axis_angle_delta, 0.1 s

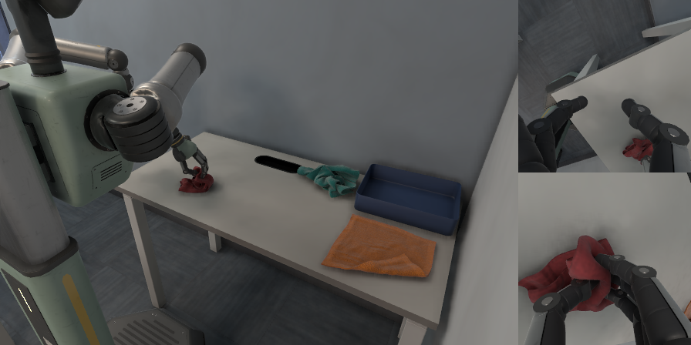R 494 4 49, 28 -40 -87, 49 -72 49, 6, tips 0 -15 144, 23 -2 145, 0 9 147, -23 0 145. L 457 304 134, 0 0 -100, 86 -51 0, 42, tips 0 31 145, 23 -103 129, 0 -29 147, -23 -103 129. Base. Camera -343 -773 726, 73 45 -52, 52 -85 -1

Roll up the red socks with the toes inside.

right position: 2.3 -1.6 1.7; rotation: -0.05 -0.12 0.99 13.1; gripper: 0.0; thumb: 0.0 1.6 -0.7; index: 0.0 -0.8 -0.4; middle: 0.0 -1.2 -0.5; ring: 0.0 -0.6 -0.3
left position: 0.0 -0.1 0.0; rotation: 0.96 -0.28 -0.05 0.1; gripper: 4.2; thumb: 0.0 0.0 0.0; index: 0.0 0.0 0.0; middle: 0.0 0.0 0.0; ring: 0.0 0.0 0.0
base: 0.0 0.0 0.0
